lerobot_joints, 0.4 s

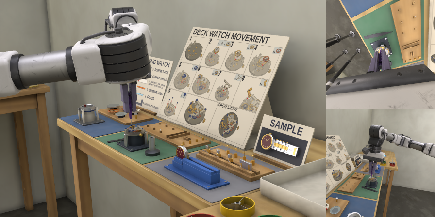R joints 28 95 -83 111 -83 95 -13, 649 211 940, 1 -1 -100, 99 11 1, 8. Torso joints 611. Base. Camera 369 -1132 1281, 26 93 -25, 96 -28 -5
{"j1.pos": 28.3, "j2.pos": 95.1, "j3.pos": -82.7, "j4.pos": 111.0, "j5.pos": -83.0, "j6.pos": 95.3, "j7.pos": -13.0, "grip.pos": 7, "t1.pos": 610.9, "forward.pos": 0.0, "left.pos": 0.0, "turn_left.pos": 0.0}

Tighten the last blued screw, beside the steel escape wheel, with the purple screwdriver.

{"j1.pos": 28.3, "j2.pos": 94.9, "j3.pos": -82.4, "j4.pos": 110.9, "j5.pos": -83.0, "j6.pos": 95.8, "j7.pos": -1.3, "grip.pos": 0, "t1.pos": 610.5, "forward.pos": 0.0, "left.pos": 0.0, "turn_left.pos": 0.0}
